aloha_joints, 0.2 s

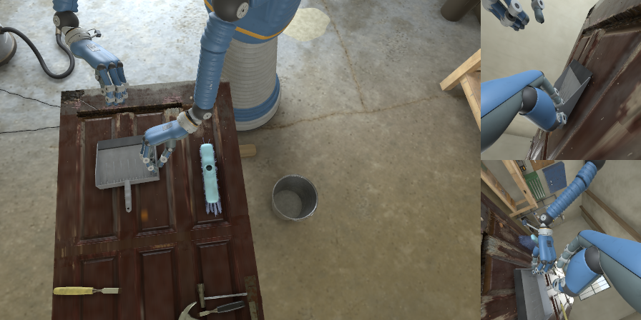R joints 109 20 24 76 67 -51 -173, 819 -63 1031, 51 51 -69, -21 85 48, 35, tips 26 44 198, 37 105 200, 7 105 200, -22 106 194. L joints 104 -10 -5 84 -16 46 -26, 889 173 854, 60 22 -77, -62 74 -28, 0, tips 27 -60 197, 37 -83 198, 7 -85 199, -22 -82 194. Torso joints 354. Camera 1079 650 2160, -30 -15 -94, -60 80 6
[1.816, -0.172, -0.087, 1.458, -0.281, 0.796, -0.461, 0.00, 0.027, -0.060, 0.197, 0.037, -0.083, 0.198, 0.007, -0.085, 0.199, -0.022, -0.082, 0.194, 1.904, 0.355, 0.416, 1.331, 1.168, -0.889, -3.016, 0.23, 0.026, 0.044, 0.198, 0.037, 0.105, 0.200, 0.007, 0.105, 0.200, -0.022, 0.106, 0.194, 0.354]

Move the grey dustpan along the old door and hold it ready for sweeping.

[1.848, -0.136, -0.069, 1.500, -0.335, 0.881, -0.435, 0.00, 0.030, -0.091, 0.185, 0.036, -0.067, 0.192, 0.008, -0.072, 0.194, -0.021, -0.078, 0.192, 1.905, 0.355, 0.416, 1.332, 1.168, -0.888, -3.017, 0.23, 0.026, 0.044, 0.198, 0.037, 0.105, 0.200, 0.007, 0.106, 0.200, -0.022, 0.106, 0.194, 0.354]
